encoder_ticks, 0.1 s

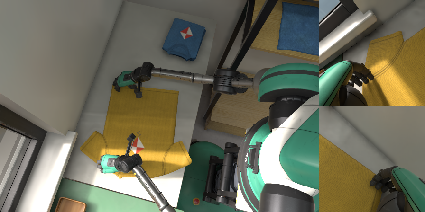R joints 28 18 -13 58 26 -47 -6, 591 -277 17, 0 1 -100, 99 11 0, 68, tips 15 5 124, 21 88 125, 4 89 125, -12 89 122, -27 90 109. L joints 33 12 -50 67 3 -59 55, 552 74 17, -1 0 -100, -99 -12 1, 68, tips 15 -5 124, 21 -88 125, 4 -88 125, -12 -89 122, -27 -90 109. Torso joints 446. Base. Camera 319 168 1199, 8 -32 -94, -97 -24 0
2364,2248,1897,2710,2348,1515,1974,68,15,5,124,21,88,125,4,89,125,-12,89,122,-27,90,109,2421,2189,1478,2816,2079,1378,2675,68,15,-5,124,21,-88,125,4,-88,125,-12,-89,122,-27,-90,109,446,0,0,2048

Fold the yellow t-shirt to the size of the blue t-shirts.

2368,2246,1896,2697,2350,1524,1969,68,15,5,124,21,88,125,4,89,125,-12,89,122,-27,91,109,2420,2186,1477,2809,2077,1384,2677,68,15,-5,124,21,-88,125,4,-89,125,-12,-89,122,-27,-91,109,446,0,0,2048
